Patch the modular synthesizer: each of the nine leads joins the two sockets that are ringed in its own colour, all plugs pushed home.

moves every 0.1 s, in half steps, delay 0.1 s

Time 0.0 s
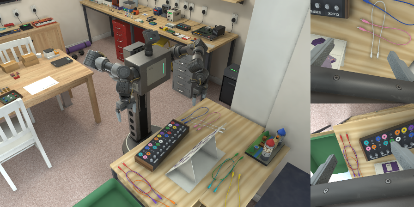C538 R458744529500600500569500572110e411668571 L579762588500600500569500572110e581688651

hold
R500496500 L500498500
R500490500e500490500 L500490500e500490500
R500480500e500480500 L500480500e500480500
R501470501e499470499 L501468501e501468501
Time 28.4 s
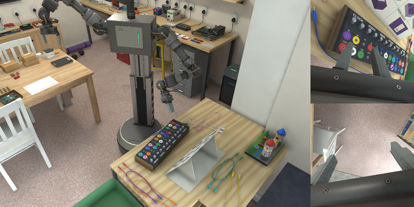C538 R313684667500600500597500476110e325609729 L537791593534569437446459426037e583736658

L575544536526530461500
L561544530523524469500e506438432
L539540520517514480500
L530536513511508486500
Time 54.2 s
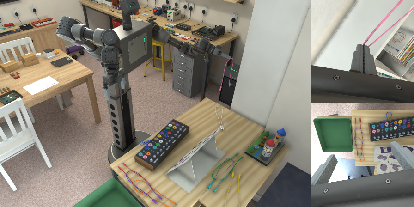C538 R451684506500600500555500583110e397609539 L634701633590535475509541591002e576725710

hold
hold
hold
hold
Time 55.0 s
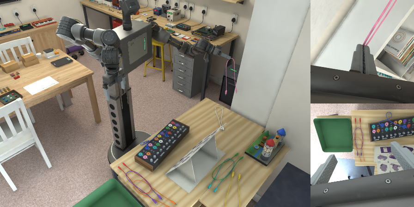C538 R451684506500600500555500583110e397609539 L634701633590535475509541591002e576725710

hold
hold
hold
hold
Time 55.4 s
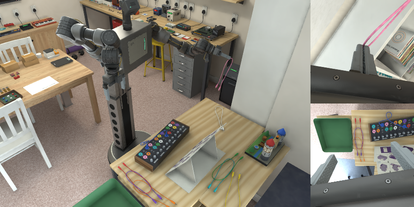C538 R451684506500600500555500583110e397609539 L634701633590535475509541591002e576725710

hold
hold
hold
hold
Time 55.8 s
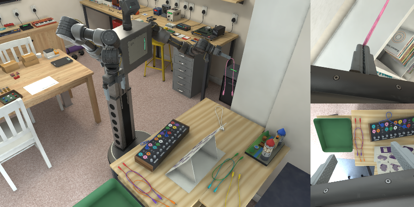C538 R451684506500600500555500583110e397609539 L634701633590535475509541591002e576725710

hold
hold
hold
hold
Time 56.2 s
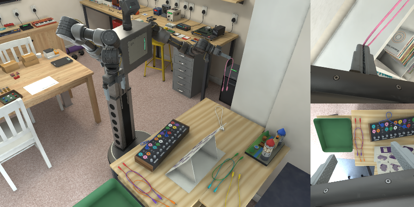C538 R451684506500600500555500583110e397609539 L634701633590535475509541591002e576725710

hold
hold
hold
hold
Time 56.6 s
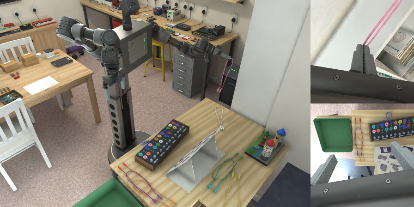C538 R451684506500600500555500583110e397609539 L634701633590535475509541591002e576725710

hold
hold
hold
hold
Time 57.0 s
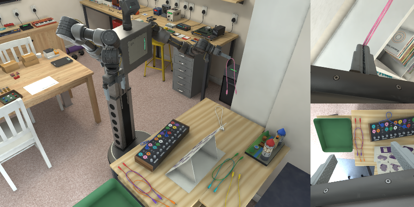C538 R451684506500600500555500583110e397609539 L634701633590535475509541591002e576725710

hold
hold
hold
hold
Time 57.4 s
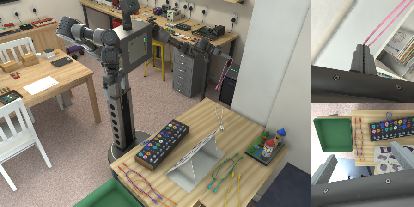C538 R451684506500600500555500583110e397609539 L634701633590535475509541591002e576725710

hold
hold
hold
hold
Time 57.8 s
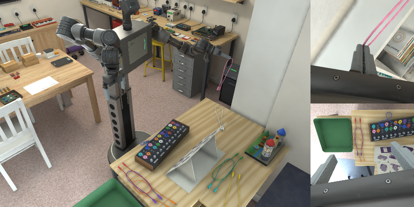C538 R451684506500600500555500583110e397609539 L634701633590535475509541591002e576725710

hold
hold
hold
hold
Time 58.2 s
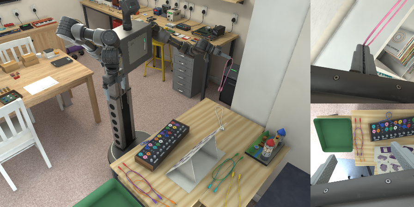C538 R451684506500600500555500583110e397609539 L634701633590535475509541591002e576725710

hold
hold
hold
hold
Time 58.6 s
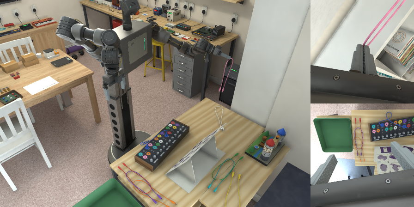C538 R451684506500600500555500583110e397609539 L634701633590535475509541591002e576725710

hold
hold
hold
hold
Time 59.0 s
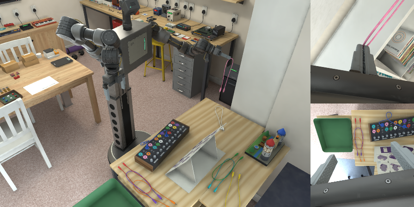C538 R451684506500600500555500583110e397609539 L634701633590535475509541591002e576725710

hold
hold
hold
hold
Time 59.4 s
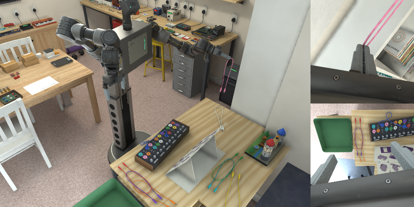C538 R451684506500600500555500583110e397609539 L634701633590535475509541591002e576725710

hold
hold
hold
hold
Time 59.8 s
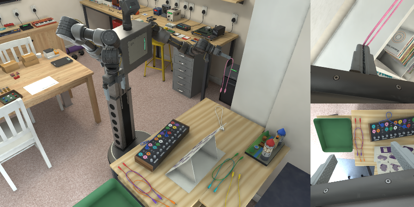C538 R451684506500600500555500583110e397609539 L634701633590535475509541591002e576725710

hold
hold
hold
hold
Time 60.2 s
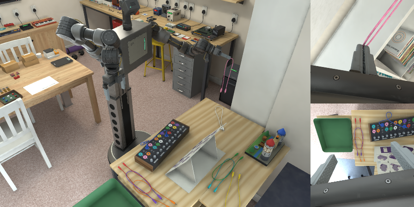C538 R451684506500600500555500583110e397609539 L634701633590535475509541591002e576725710

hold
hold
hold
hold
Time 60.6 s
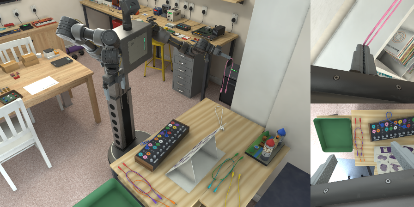C538 R451684506500600500555500583110e397609539 L634701633590535475509541591002e576725710

L499502499
L499504496
L496508490
L492510483
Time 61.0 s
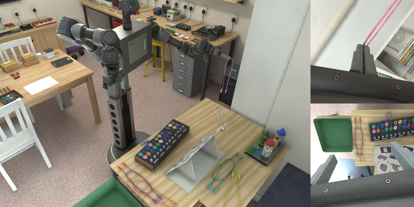C538 R451684506500600500555500583110e397609539 L634702631591535476509541591002e577724710

L487512473501502499500
L485516462503504497500
L481516449510512493500
L475518438520522489500
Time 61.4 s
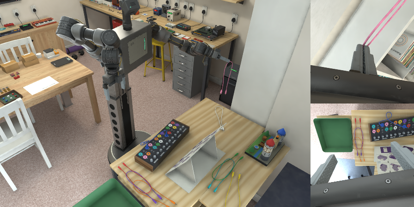C538 R451684506500600500555500583110e397609539 L631705624591533473513538592002e580719709

L467520426530532482500
L461520418538540476500
L458520412541542473500
L451520405540544472500
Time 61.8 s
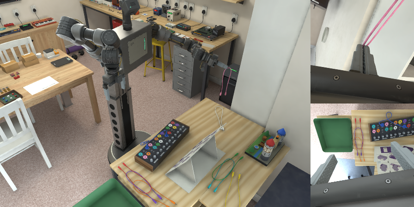C538 R451684506500600500555500583110e397609539 L624709607586528458541510591002e583712705

L447518403540544469500e519436459
L441518403543544469500e513442451
L438518406541542468500e507452448
L437518413541542468500e502462448
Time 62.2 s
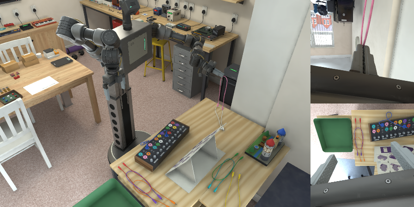C538 R451684506500600500555500583110e397609539 L612713587577524441564473572002e586699696

L435516420540542466500e499462448
L437516427540542466500e498462452
L437518436540540466500e495464452
L437516442541538465500e495462452
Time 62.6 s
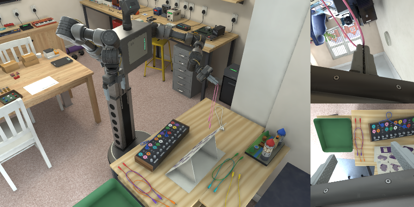C538 R451684506500600500555500583110e397609539 L599716571563526427570439538002e586691685

L438518449541538465500
L442518456541538465500
L447518463541538465500
L449518471541538465500e490452462
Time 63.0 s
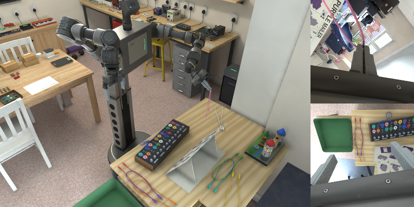C538 R451684506500600500555500583110e397609539 L587720561550535421555417498002e584684676

L456520478541538465500e489446463
L462520487541538462500
L468522493543536464500
L476520501543534464500
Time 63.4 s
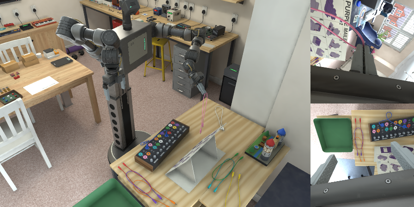C538 R451684506500600500555500583110e397609539 L578725558539547421527412461002e581674669

L484522510544534462500
L490522515546534464500
L498524521544530465500e478446472
L503528523546530464500e473452464
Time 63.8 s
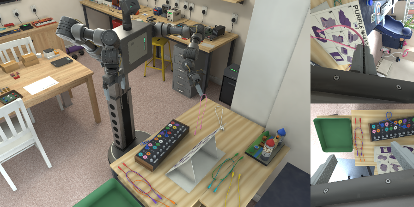C538 R451684506500600500555500583110e397609539 L576730561535562429491427432001e577664663

L508536526548530464500e472464463
L513542530548528466500e472474463
L517548537543522469500
L520552543538518473500
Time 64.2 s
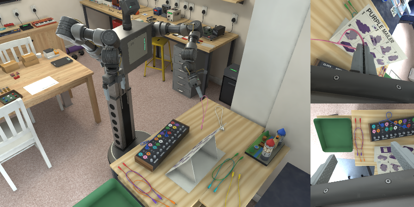C538 R451684506500600500555500583110e397609539 L579738567539574445461459417001e572658657

L522556548528512483500
L524560550517506494500
L526566555510502501500
L526570558508500506500
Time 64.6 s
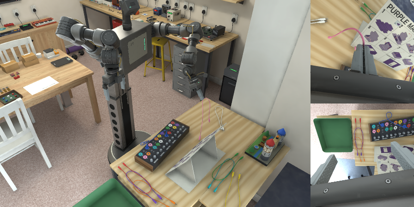C538 R451684506500600500555500583110e397609539 L583751577542579454454475415001e574662658

L528572565507500507500e529534541
L529574572507500507500e531536545
L531570577507500507500e532538553
L532572581507500507500e535554570
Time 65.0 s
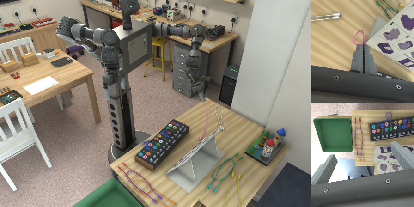C538 R451684506500600500555500583110e397609539 L590768594537583459455478413001e580670668

L535570581507500507500e532556572
L536572579507500507500e525554568
L535574578507500507500e519560568
L532576575508500509500e514560562
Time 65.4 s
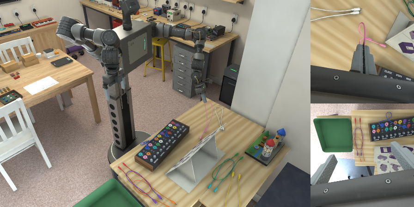C538 R451684506500600500555500583110e397609539 L597781608533587463456479412001e586682682

L531578571507500507500e507554550
L531580568508500506500e502556548
L529582567507500504500e498562547
L526582561506500506500
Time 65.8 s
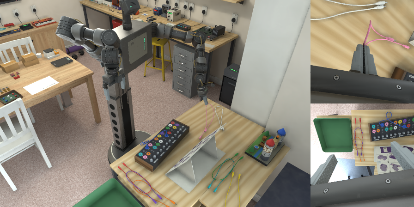C538 R451684506500600500555500583110e396609539 L603799623529590468457483411001e587695693

L524578555506500506500
L521576550507500507500
L518566541506500506500
L513556533504500504500
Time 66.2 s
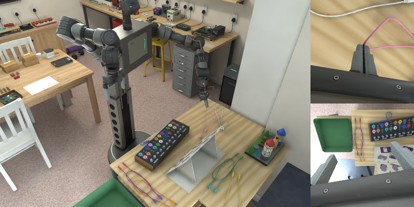C538 R451684506500600500555500583110e396609539 L608816634524593473458485411001e585704696

L511550528506500503500
L508542523e487538507
L508530517
L506522514
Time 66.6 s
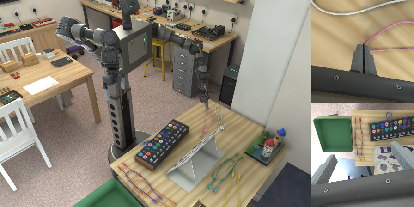C538 R451684506500600500555500583110e397609539 L610823638523594475458486410001e582711697

L503510506
hold
hold
hold
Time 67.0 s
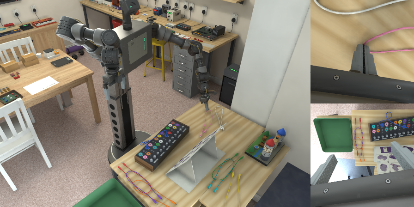C538 R451684506500600500555500583110e397609539 L610825639523594474458486410001e582713697

hold
hold
L501502501
L501504501
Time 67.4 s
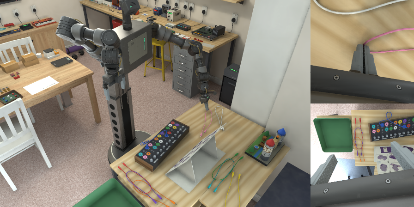C538 R451684506500600500555500583110e397609539 L610825639523594474458486410001e582713697

hold
hold
hold
hold
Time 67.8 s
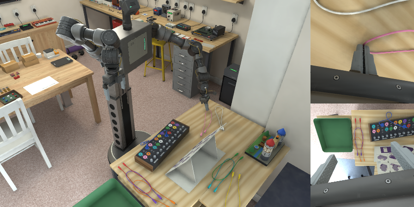C538 R451684506500600500555500583110e397609539 L610825639523594474458486410001e581713697

hold
L500500500500500500523
hold
hold
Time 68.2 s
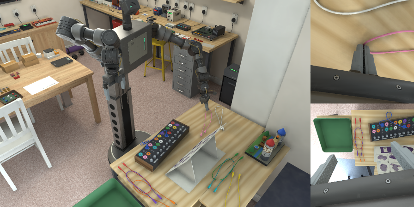C538 R451684506500600500555500583110e397609539 L610825639523594474458486410012e581713697

hold
hold
hold
hold
